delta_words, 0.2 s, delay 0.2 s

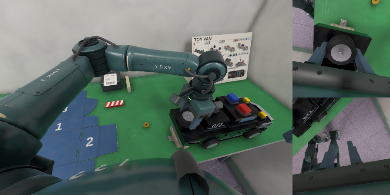R 328 237 110, 0 100 1, 97 0 -24, 31. L 153 360 249, 0 100 -1, -21 0 98, 65. Base. Head 16 46. Camera 512, 0 72 70, 100 0 0

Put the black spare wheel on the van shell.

L down 11 tipaway 0 close 4 E499500
